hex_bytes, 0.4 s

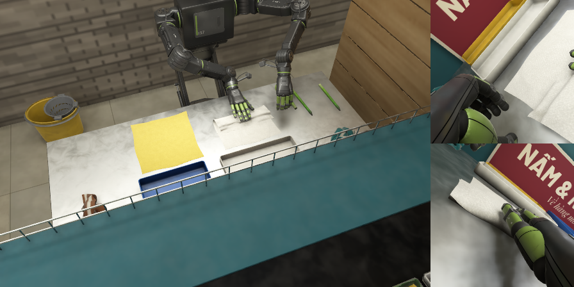R 106 1338 1288, 14 90 -41, 25 -43 -87, 28, tips 55 104 74, 26 141 100, 4 154 102, -17 143 100, -40 122 86. L 275 1233 1258, 0 99 -10, 4 10 99, 33, tips 15 -23 124, 21 -71 126, 4 -71 125, -13 -72 121, -28 -73 109. Base. Camera 2164, -2 77 64, 100 2 0

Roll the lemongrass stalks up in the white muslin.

80E87C83380282D7CBB208008008007FC81B7E38008008007FC8197E08087E881D98B4ED8447667D4619A73800800800800800800800800800800800800800800800800800800
